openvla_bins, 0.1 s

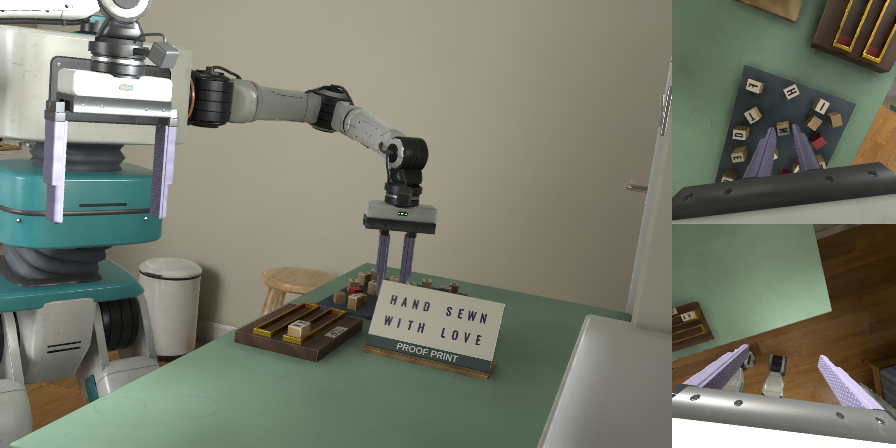R -281 -18 1017, -11 98 18, -73 4 -68, 128. L 103 125 1543, -11 98 18, -99 -9 -11, 30. Base. Camera 418, 11 -98 -17

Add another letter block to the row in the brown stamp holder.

128 128 128 128 128 128 255 128 128 128 128 128 128 59 128 128 128
